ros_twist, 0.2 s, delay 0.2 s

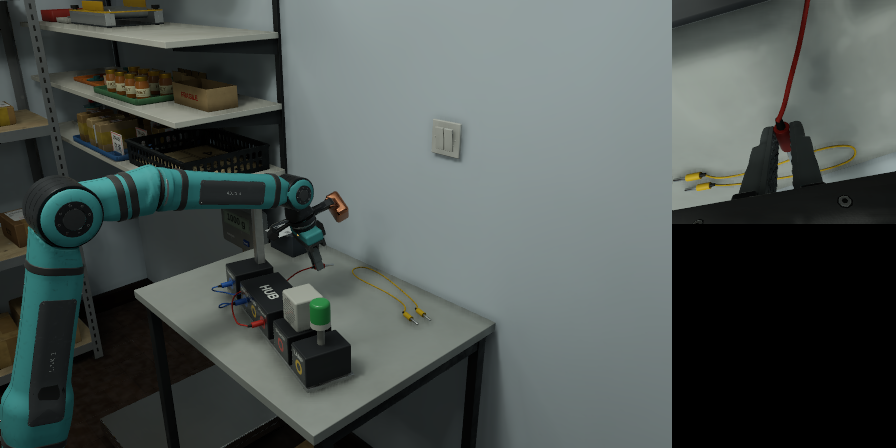R 805 -161 105, 25 -12 -96, 42 91 0, 13. Base. Camera -305 -1092 816, 73 57 -38, 61 -79 -2

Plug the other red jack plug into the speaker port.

twist: {linear: {x: -0.209, y: -0.005, z: 0.108}, angular: {x: -0.02, y: -0.03, z: 0.14}}
gripper: {position: 0.000}
cmd_vel: {linear: {x: 0.000, y: 0.000}, angular: {z: 0.00}}
